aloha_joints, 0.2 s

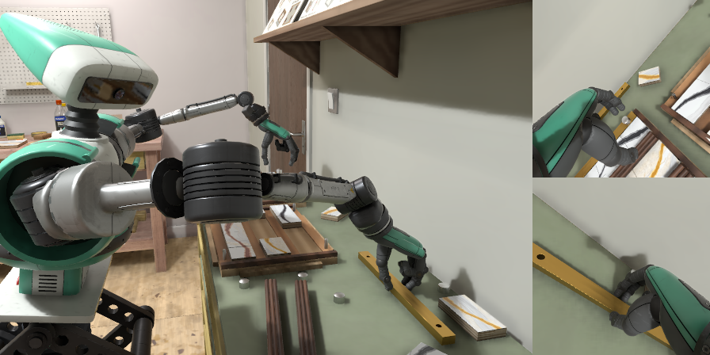R joints 118 39 -120 87 72 -48 59, 657 -188 40, 0 -1 -100, 100 -2 0, 24, tips 15 28 124, 23 67 125, 6 67 125, -10 40 66, -21 39 59. L joints 118 77 -94 90 97 -67 -4, 562 406 170, -1 0 -100, -95 31 1, 65, tips 15 -7 124, 24 -87 125, 7 -87 125, -10 -41 66, -22 -39 60. Torso joints 201. Base. Camera 242 -888 463, 20 95 -25, 98 -21 -2
[2.052, 1.342, -1.643, 1.577, 1.688, -1.162, -0.077, 0.67, 0.015, -0.007, 0.124, 0.024, -0.087, 0.125, 0.007, -0.087, 0.125, -0.010, -0.041, 0.066, -0.022, -0.039, 0.060, 2.060, 0.688, -2.100, 1.512, 1.263, -0.846, 1.030, 0.25, 0.015, 0.028, 0.124, 0.023, 0.067, 0.125, 0.006, 0.067, 0.125, -0.010, 0.040, 0.066, -0.021, 0.039, 0.059, 0.201, 0.000, 0.000, 0.000]

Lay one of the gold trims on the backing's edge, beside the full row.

[2.051, 1.342, -1.643, 1.577, 1.688, -1.162, -0.078, 0.68, 0.015, -0.007, 0.124, 0.024, -0.087, 0.125, 0.007, -0.086, 0.125, -0.010, -0.041, 0.066, -0.021, -0.039, 0.060, 2.056, 0.687, -2.100, 1.510, 1.259, -0.842, 1.033, 0.19, 0.015, 0.029, 0.124, 0.023, 0.063, 0.125, 0.006, 0.063, 0.125, -0.010, 0.040, 0.066, -0.021, 0.039, 0.060, 0.201, 0.000, 0.000, 0.000]
